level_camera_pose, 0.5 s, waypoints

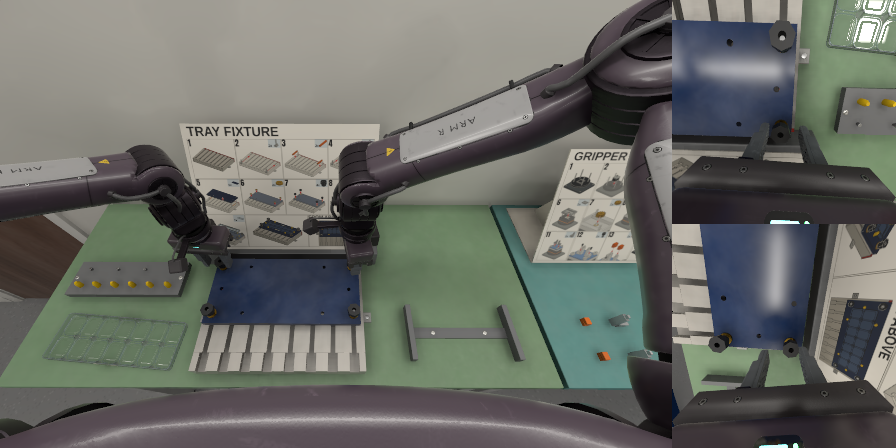R 40 560 301, 0 100 0, -16 0 99, 42. L -282 587 312, 1 100 0, -100 1 6, 42. Base. Head 0 54. Camera 671, 0 81 58, 100 0 0
R510640325500600500484500599042 L430647328501600500400501506042 B500500500 E500500

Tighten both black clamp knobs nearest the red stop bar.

R510647328500600499441501581042
